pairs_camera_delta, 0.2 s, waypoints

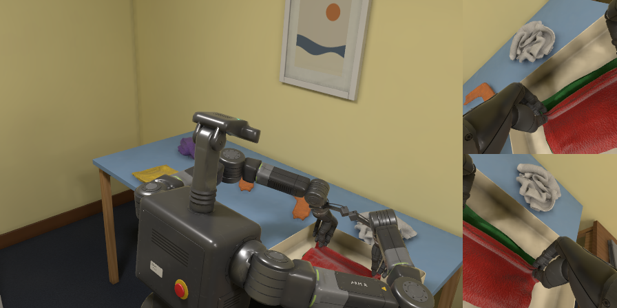R 464 374 1408, -20 95 23, 69 -3 72, 0, tips 15 35 124, 21 50 126, 5 49 125, -13 47 122, -27 49 109. L 322 312 1541, -20 95 24, -69 4 -73, 1, tips 15 -35 125, 21 -52 126, 3 -51 126, -13 -47 122, -28 -49 109. Base. Camera 1721, 3 -92 -40

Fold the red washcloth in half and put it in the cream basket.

R: position x=-10 y=-7 z=-15 rotation rx=+0.5 ry=+0.4 rz=-0.8 thumb thumb_x=+4 thumb_y=+31 thumb_z=-14 index index_x=-2 index_y=-19 index_z=-9 middle middle_x=+0 middle_y=-9 middle_z=-5 ring ring_x=+0 ring_y=+0 ring_z=+0 little little_x=+0 little_y=+0 little_z=+0 | L: position x=-10 y=-7 z=-14 rotation rx=+0.9 ry=+0.3 rz=-0.5 grip=-1 thumb thumb_x=+4 thumb_y=-35 thumb_z=-16 index index_x=-3 index_y=+20 index_z=-9 middle middle_x=+1 middle_y=+9 middle_z=-5 ring ring_x=+0 ring_y=-1 ring_z=+0 little little_x=+0 little_y=-1 little_z=+0 | base forward=+0 left=+0 turn_left=+0.0
